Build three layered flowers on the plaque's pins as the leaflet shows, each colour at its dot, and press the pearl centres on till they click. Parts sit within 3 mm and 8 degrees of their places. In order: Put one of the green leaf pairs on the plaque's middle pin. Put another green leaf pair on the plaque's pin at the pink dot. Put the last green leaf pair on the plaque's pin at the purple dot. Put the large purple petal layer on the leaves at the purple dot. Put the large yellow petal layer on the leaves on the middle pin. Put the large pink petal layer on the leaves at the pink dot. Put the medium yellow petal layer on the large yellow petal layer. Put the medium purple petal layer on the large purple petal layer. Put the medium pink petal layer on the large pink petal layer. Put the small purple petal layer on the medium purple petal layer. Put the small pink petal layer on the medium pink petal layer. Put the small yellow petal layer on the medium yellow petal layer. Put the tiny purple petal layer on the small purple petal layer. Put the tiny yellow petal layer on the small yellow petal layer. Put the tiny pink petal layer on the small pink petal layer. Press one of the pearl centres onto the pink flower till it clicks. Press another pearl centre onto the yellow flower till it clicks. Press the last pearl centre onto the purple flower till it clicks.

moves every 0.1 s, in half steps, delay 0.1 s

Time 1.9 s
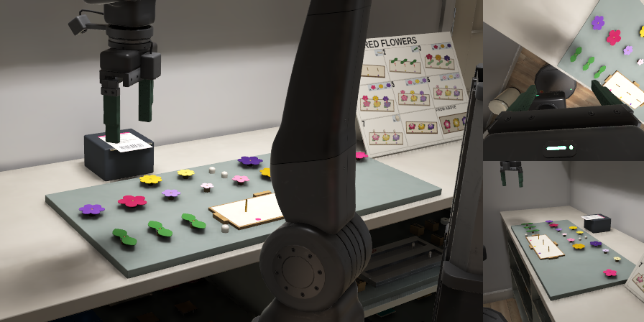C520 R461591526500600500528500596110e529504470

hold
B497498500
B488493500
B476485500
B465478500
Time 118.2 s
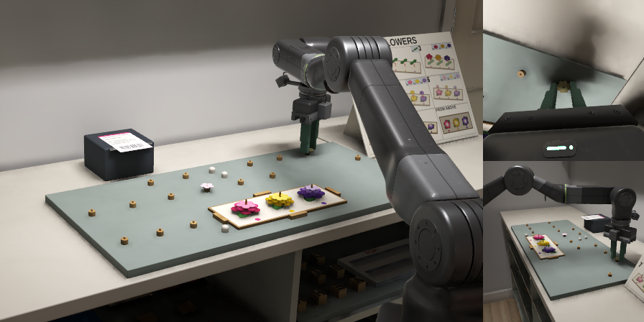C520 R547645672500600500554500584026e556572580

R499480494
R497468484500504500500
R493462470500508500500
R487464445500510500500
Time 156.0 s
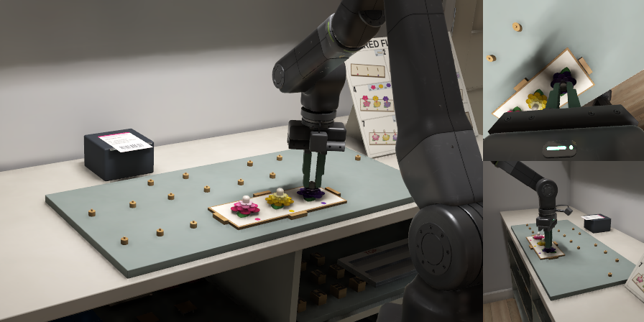C520 R543641602500600501600500501013e558520534

hold
R500502496
R500496496
R500494496
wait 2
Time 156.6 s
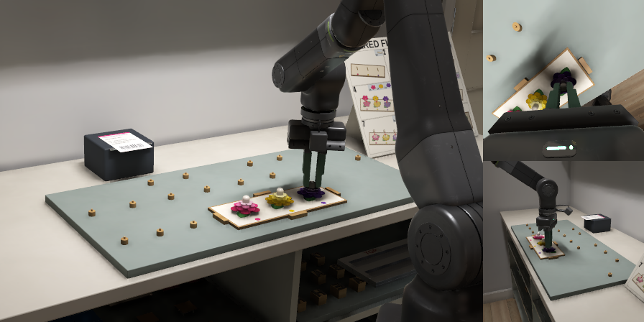C520 R543640602500600500600500501013e558520534

R500498498
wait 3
R500500498
R500502498500500500513
hold
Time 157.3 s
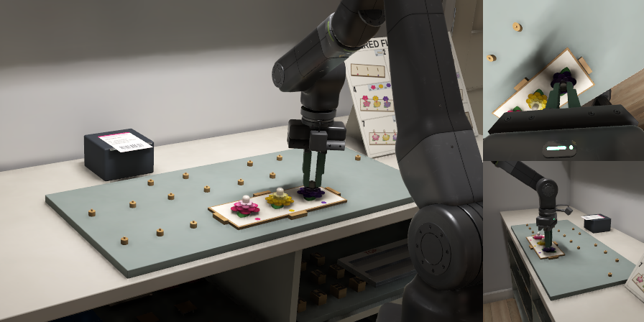C520 R543640602500600500600500501013e558520534

hold
hold
R500498498500500500513
R502488498
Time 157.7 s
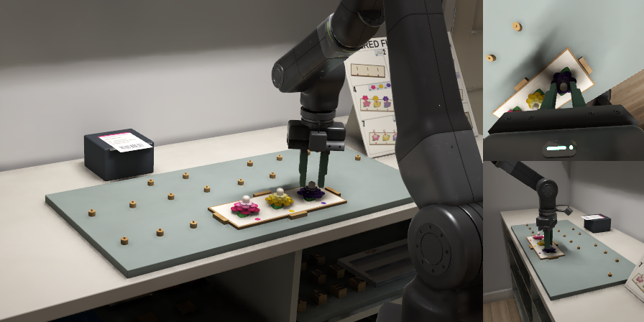C520 R543640602500600500600500501036e558520534

R500476498500498500500
R495478494500490500500
R489486491500480500500
R483494486500472500500
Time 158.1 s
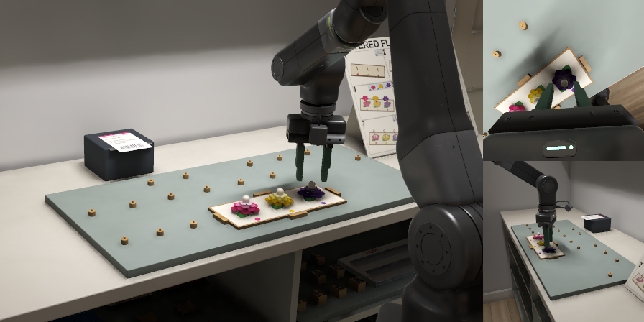C520 R542637601500600500600500506039e559519532

R474496480500468500500
R468498475500468500500
R463498473500468500500
R463498473500466500500
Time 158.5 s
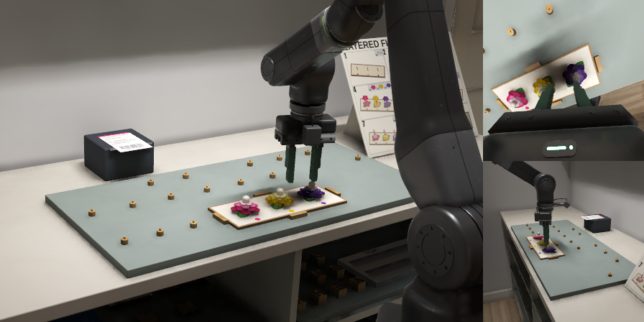C520 R536636597500600500596500530039e557518529

R464498475500466500500
R468498477500468502500
R474500478500468502500
R480502484500472500500
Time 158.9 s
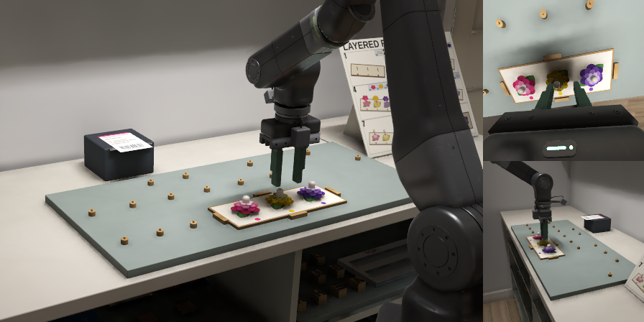C520 R528636592500600500585500553039e554517526

R487504489500478500500
R493504495500486500500
R500502496500494500500
hold
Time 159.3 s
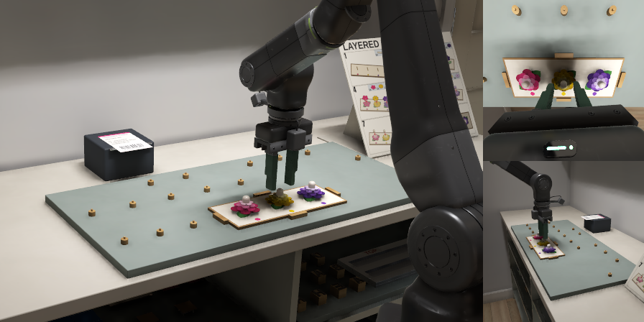C520 R526637590500600500576500565039e553518526

hold
hold
R502510498
R502520498
R502520498
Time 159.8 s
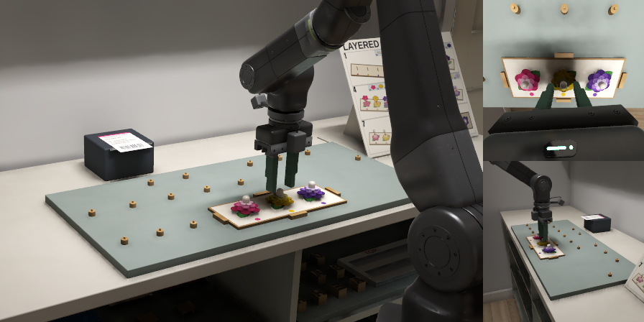C520 R526639590500600500576500565039e552518526

R500514498
R500508498
R500504498
hold
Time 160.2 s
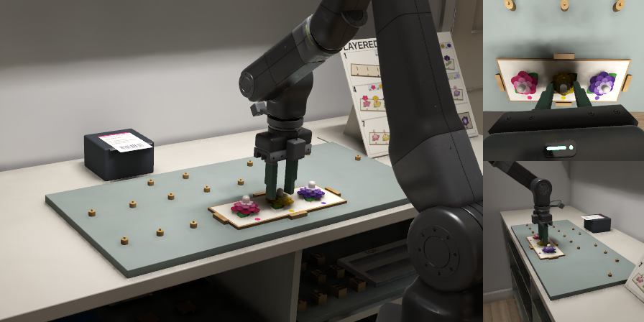C520 R526642590500600500576500565039e551519528

R502500498
R502500498500500500484
hold
R500498498
hold
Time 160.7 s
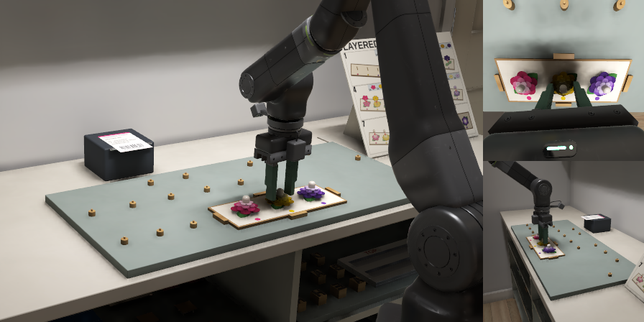C520 R526642590500600500576500565039e551519528

hold
hold
hold
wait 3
R502498498500510500500
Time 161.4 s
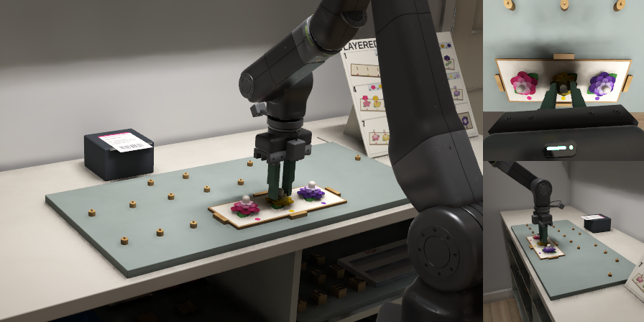C520 R526642590500600500576500565026e551519528

R502498498500518500500
R500498498500514500500
hold
hold
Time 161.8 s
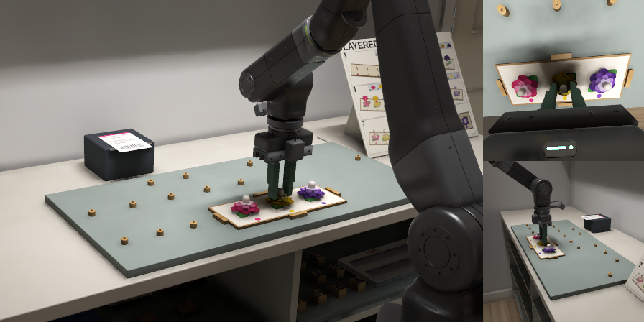C520 R526642590500600500582500557026e551519528

hold
R502498498500500500509
hold
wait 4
R500494498
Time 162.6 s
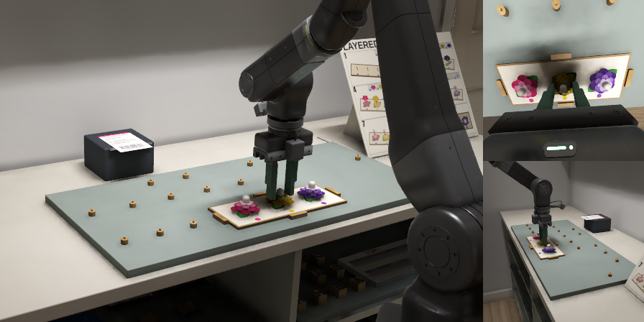C520 R526642590500600500582500557035e551519528

R500484498
R502470498500500500525
R502458498
R500446498502500500540
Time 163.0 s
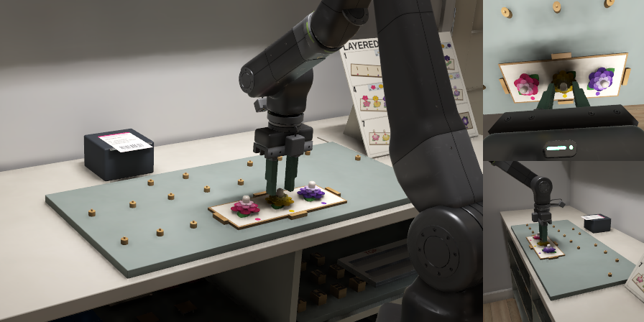C520 R526639590500600499582500557035e552518527

R500438498502500500540
R500440498500500500540
R502452498500500500540
R502466498500500500537
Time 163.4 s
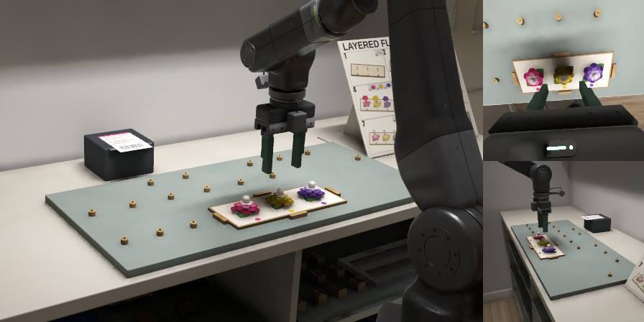C520 R526627590500600500582500557073e556515521

R500480498
R500490498
hold
hold
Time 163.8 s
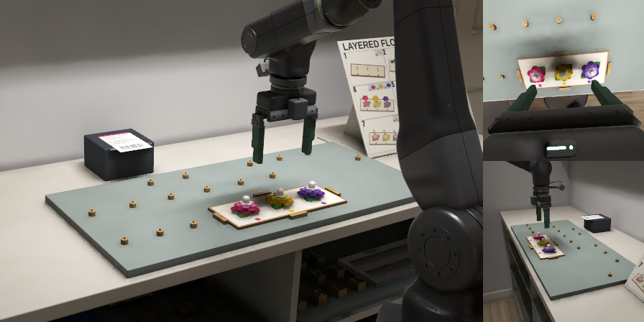C520 R526622590500600500582500557110e558513519

hold
hold
hold
hold
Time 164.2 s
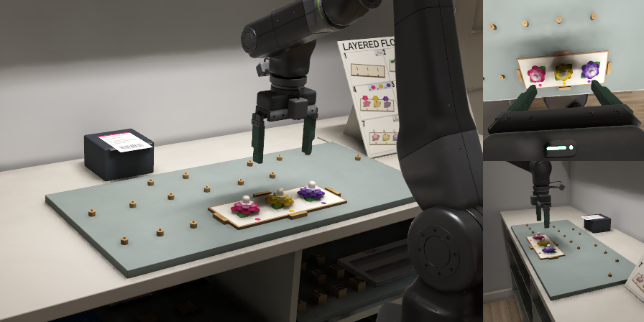C520 R526622590500600500582500557110e558513519

hold
hold
hold
hold
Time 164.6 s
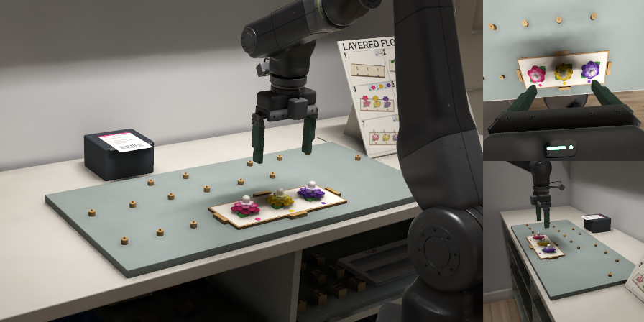C520 R526622590500600500582500557110e558513519

done
